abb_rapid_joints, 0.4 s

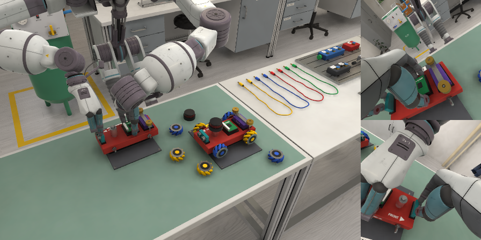R joints 77 82 -70 136 34 -63 73, 565 -333 109, 7 1 -100, 99 -9 7, 3, tips 21 41 153, 24 74 155, 8 54 93. L joints 105 0 -95 74 -63 93 73, 566 -215 76, 0 0 -100, 100 -1 0, 57, tips 21 -19 153, 33 -96 154, 9 -96 154. Torso joints 452. Base. Camera 1369 -455 780, -67 38 -64, 50 86 -1
T_ROB_R: MoveAbsJ [77.4,81.9,-70.2,136.0,34.0,-63.1,72.8], vmax, fine, tool0;
T_ROB_R: g_MoveTo 3.1;
T_ROB_R: Set_thumb [20.9,40.8,153.5];
T_ROB_R: Set_index [24.0,74.4,154.5];
T_ROB_R: Set_middle [8.2,54.2,93.0];
T_ROB_L: MoveAbsJ [105.3,-0.4,-95.2,73.7,-63.4,93.2,73.0], vmax, fine, tool0;
T_ROB_L: g_MoveTo 57.0;
T_ROB_L: Set_thumb [21.0,-18.7,152.9];
T_ROB_L: Set_index [33.1,-95.9,154.3];
T_ROB_L: Set_middle [9.2,-96.3,154.0];
Set_torso [451.6];
Set_base [0.0,0.0,0.0];

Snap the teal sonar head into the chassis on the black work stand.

T_ROB_R: MoveAbsJ [77.8,81.0,-70.2,133.4,38.5,-63.7,69.4], vmax, fine, tool0;
T_ROB_R: g_MoveTo 4.8;
T_ROB_R: Set_thumb [22.0,40.8,153.7];
T_ROB_R: Set_index [23.0,77.4,155.5];
T_ROB_R: Set_middle [8.2,54.1,93.0];
T_ROB_L: MoveAbsJ [105.0,-0.5,-95.5,73.1,-63.8,93.1,72.5], vmax, fine, tool0;
T_ROB_L: g_MoveTo 56.4;
T_ROB_L: Set_thumb [21.4,-19.5,153.0];
T_ROB_L: Set_index [33.4,-96.0,154.6];
T_ROB_L: Set_middle [9.2,-96.9,154.3];
Set_torso [450.8];
Set_base [0.0,0.1,0.0];
